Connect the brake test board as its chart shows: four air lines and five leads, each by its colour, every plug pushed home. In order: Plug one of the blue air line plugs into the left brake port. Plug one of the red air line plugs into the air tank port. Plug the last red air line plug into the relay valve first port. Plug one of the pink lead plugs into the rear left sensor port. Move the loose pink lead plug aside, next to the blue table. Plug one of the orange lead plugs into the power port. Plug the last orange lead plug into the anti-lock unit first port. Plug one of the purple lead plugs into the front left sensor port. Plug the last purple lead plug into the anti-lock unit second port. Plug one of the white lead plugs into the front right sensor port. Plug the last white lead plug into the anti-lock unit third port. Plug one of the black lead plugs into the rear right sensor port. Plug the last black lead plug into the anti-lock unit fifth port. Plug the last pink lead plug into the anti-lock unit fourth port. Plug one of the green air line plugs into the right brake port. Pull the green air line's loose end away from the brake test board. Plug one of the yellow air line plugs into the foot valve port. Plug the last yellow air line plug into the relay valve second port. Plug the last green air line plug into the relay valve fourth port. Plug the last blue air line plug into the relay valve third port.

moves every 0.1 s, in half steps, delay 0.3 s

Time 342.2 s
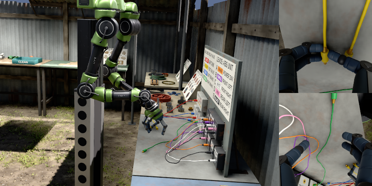C513 R533659677508599514411500546070t500456644i512543645m488543645e427598678 L529685760501599485600500508007t500512627i512488629m488487630e447591810

L488360554500456500500
L493360557500454500500
L505362553500454500500
L539378531502454501500
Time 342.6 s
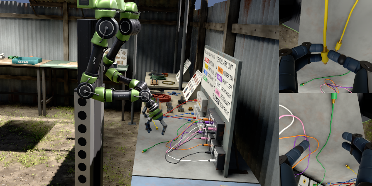C513 R533659677508599514411500546070t500456644i512543645m488543645e427598678 L528665765504599485597500523007t500512627i512488629m488487630e440586813

L576400502502454501500
L609442469502454501500
L626480444500456500500
L630512430502456501500
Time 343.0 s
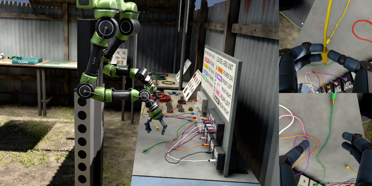C513 R533659677508599514411501546070t500456644i512543645m488543645e427598678 L531642773508599486587500549007t500512627i512488629m488487630e432582810

L629532425502454501500
L624548426502454501500
L617560429500454500500
L609574434500456500500
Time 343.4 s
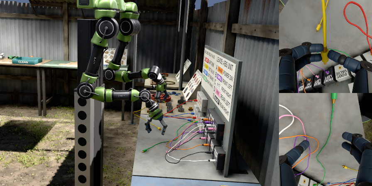C513 R533659677508599514411500546070t500456644i512543645m488543645e427598678 L551639764511599489571500570007t500512627i512488629m488487630e455596801

L604586438498456499500
L600594442500454500500
L598598445500454500500
L598594452500456500500
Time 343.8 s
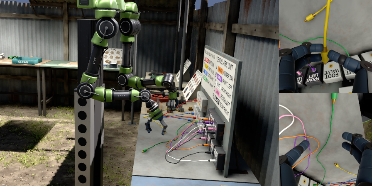C513 R533659677508599514411500546070t500456644i512543645m488543645e427598678 L572650752513599493550500587007t500512627i512488629m488487630e480603787

L596584459500460500500
L586560471498472499500
L569536484498484499500
L541516495
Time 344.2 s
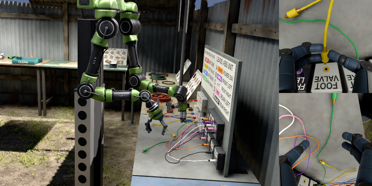C513 R533659677508599514411500546070t500456644i512543645m488543645e427598678 L589667742514599496525500597007t500512627i512488629m488487630e501601774

hold
hold
hold
L497500501
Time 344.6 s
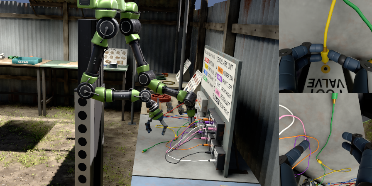C513 R533660677508599514411500546070t500456644i512543645m488543645e427598678 L601673739514599497515501599007t500512627i512488629m488487630e517595765

hold
L504500500501500498500
L512500500502500497500
L519500500
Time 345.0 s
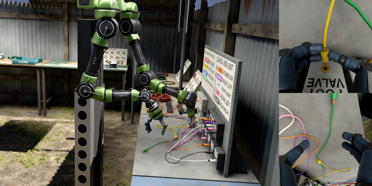C513 R533659677508599514411500546070t500456644i512543645m488543645e427598678 L601673739515599497516501599007t500512627i512488629m488487630e518594765

L521500501502500497500
L521500501
L519498500
L519498500
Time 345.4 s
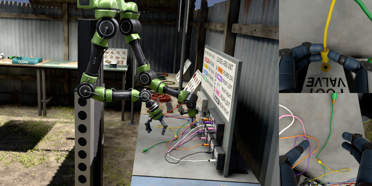C513 R533659677508599514411500546070t500456644i512543645m488543645e427598678 L603674739516599498516500599007t500512627i512488629m488487630e519594764

L517496499
L518498502
L522496499
L527496498
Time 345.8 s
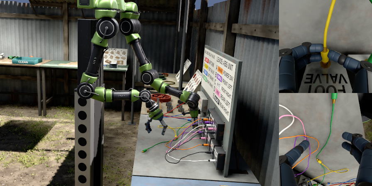C513 R533659677508599514411500546070t500456644i512543645m488543645e427598678 L607674739516599498516499599007t500512627i512488629m488487630e523592763

L527496498
L527494498
L524492499
hold
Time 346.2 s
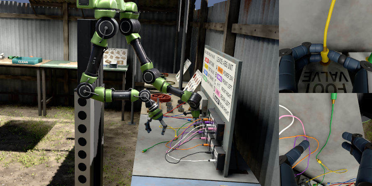C513 R533659677508599514411500546070t500456644i512543645m488543645e427598678 L609674739516599499516499599007t500512627i512488629m488487630e526590762

L515498498
L513500498
L506500499
L500498500
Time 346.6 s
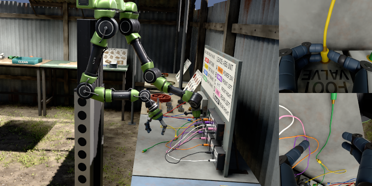C513 R533659677508599514411500546070t500456644i512543645m488543645e427598678 L610674739516599499516499599007t500512627i512488630m488487630e528589761

L496498500
L493498500
hold
hold
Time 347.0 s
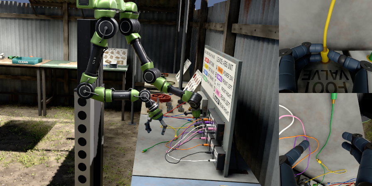C513 R533659677508599514411500546070t500456644i512543645m488543645e427598678 L610674739517599499516499599007t500512627i512488630m488487630e527589761

hold
hold
hold
hold
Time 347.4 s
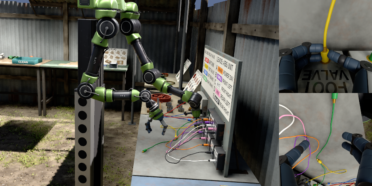C513 R533659677507599514411500546070t500456644i512543645m488543645e427598678 L610674739517599498516499599007t500512627i512488630m488487630e526590762

Lt500490493i500508495m500510494
Lt500500499i500499499m500500498
Lt500508502i500493501m500494500
Lt500509503i500492501m500493501
Lt500509503i500492501m500493501
Lt500504502i500496501m500496501
Lt500501500i500499500m500499500
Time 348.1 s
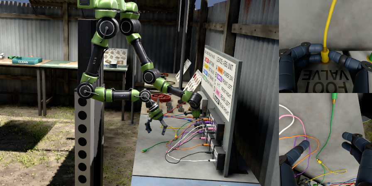C513 R533659677508599514411500546070t500456644i512543645m488543645e427598678 L609674739517599498516499599012t500514627i512486630m488485630e526590762

L497496501
L481486500
L462474497500504500500
L440468491500530500500
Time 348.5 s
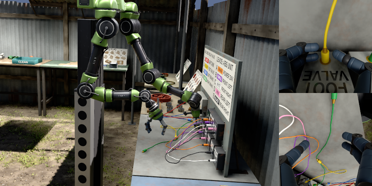C513 R533659677508599514411500546070t500456644i512543645m488543645e427598678 L609674739517599498516499599025t500522630i512479631m488480631e526590762

L426470482500560500500
L419478476500586500500
L417486467500598500500
L420496462500600500500
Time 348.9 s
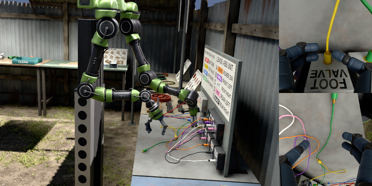C513 R533660677507599514411500546070t500456644i512543645m488543645e427598678 L603670738516599497524499597025t500521630i512480631m488480631e519594764

L421502456500602500500
L424508455500602500500
L424510455499602502500
L428518457499598502500
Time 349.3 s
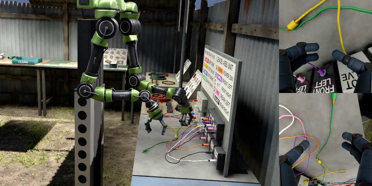C513 R533659677508599514411500546070t500456644i512543645m488543645e427598678 L589668732512599489572499569025t500521630i512480631m488480631e501601773

L434526462498590499500
L450536471498568499500
L468542483498544499500
L482534491
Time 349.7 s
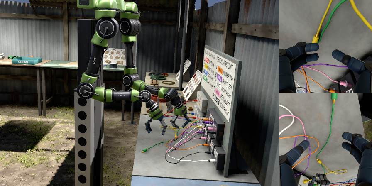C513 R533659677508599514411500546070t500456644i512543645m488543645e427598678 L576670724502599485599500516025t500521630i512480631m488480631e490602780

hold
L497504501500502500500
L497500501
hold
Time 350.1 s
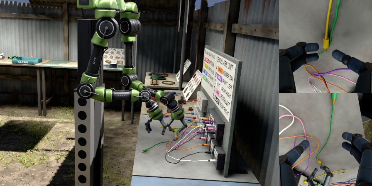C513 R533659677508599514411500546070t500456644i512543645m488543645e427598678 L571677721499599484600500491025t500521630i512480631m488480631e487603783

hold
hold
L499498502
L498498503
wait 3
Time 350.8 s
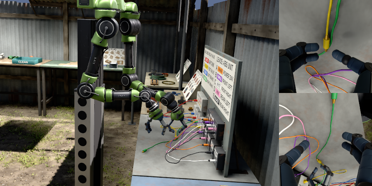C513 R533659677508599514411500546070t500456644i512543645m488543645e427598678 L571677721499599484600500490025t500521630i512480631m488480631e487603783

L501514503
L502528504500502500500
L504538505
L501538506
L495528504
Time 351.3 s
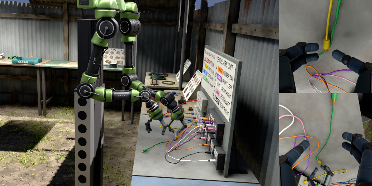C513 R533659677508599514411500546070t500456644i512543645m488543645e427598678 L570677721499599484600500490025t500521630i512480631m488480631e487603783

L486514503
L482502503
L477498502
L477498502
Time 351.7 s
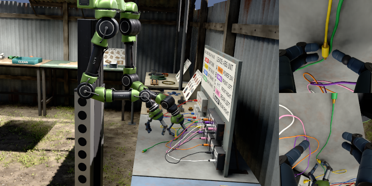C513 R533659677508599514411500546070t500456644i512543645m488543645e427598678 L571684722498599485599500490025t500521630i512480631m488480631e488603782

L478502501
L483510501
L487516502
L492516502t500499500
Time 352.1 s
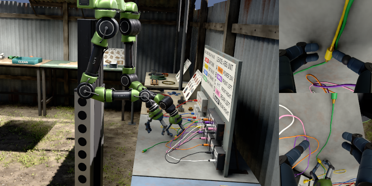C513 R533659677508599514411500546070t500456644i512543645m488543645e427598678 L568684722499599485599500490025t500522629i512480631m488480631e486603783

hold
Lt500499501
hold
hold
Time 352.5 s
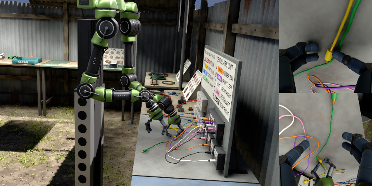C513 R533659677508599514411500546070t500456644i512543645m488543645e427598678 L566685722499599484599499489025t500522628i512480631m488480631e486603784

hold
Li500500501
L501500498498506499500t500501501
L507498497498516499500
L508498495500528500500
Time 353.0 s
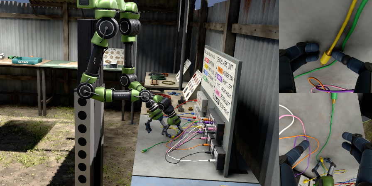C513 R533659677508599514411500546070t500456644i512543645m488543645e427598678 L566687722499599485599500490024t500521629i512480630m488480631e486603784

L505500492500536500500
L499500490500536500500
L496502491498532499500
L494504494500522500500
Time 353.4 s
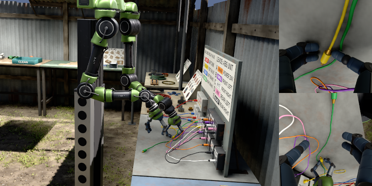C513 R533659677508599514411500546070t500456644i512543645m488543645e427598678 L566686721497599485598500479024t500521630i512480631m488480631e486603783

hold
L497504498499506502500
Lt500501500
hold
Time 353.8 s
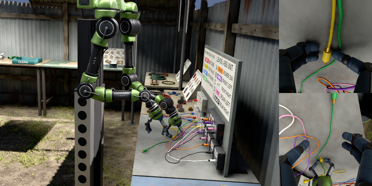C513 R533659677508599514411500546070t500456644i512543645m488543645e427598678 L566686720495599485593499463024t500521630i512480631m488480631e487603783

L497502501500500500500
L497502501
hold
Lt500496500i500504501m500504500
Lm500505500
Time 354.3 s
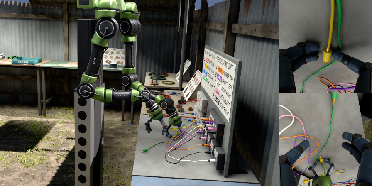C513 R533659677508599514411500546070t500456644i512543645m488543645e427598678 L566687720494599485592500461024t500521629i512480630m488480631e487603783

Lt500495500i500505500m500505500
Lt500495500i500505500m500505500
Lt500495500i500505500m500505500
Lt500500501i500504500m500502500
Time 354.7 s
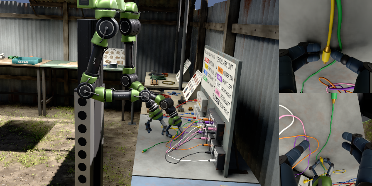C513 R533659677508599514411500546070t500456644i512543645m488543645e427598678 L566687720494599485592500461018t500518629i512483630m488483631e487603783

Li500505500m500500499
Lt500496498i500502499m500504498
Lt500488493i500507496m500509495
Lt500482487i500511493m500514492
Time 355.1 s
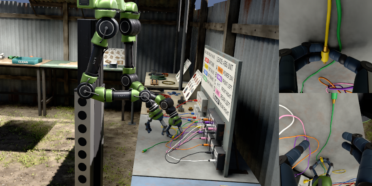C513 R533659677508599514411500546070t500456644i512543645m488543645e427598678 L566687720494599485592500461011t500515629i512488630m488486631e487603783

L497496501t500482487i500513492m500515492
L500472504500498500500m500515492
L501440510500492500500
L505402522500472500500
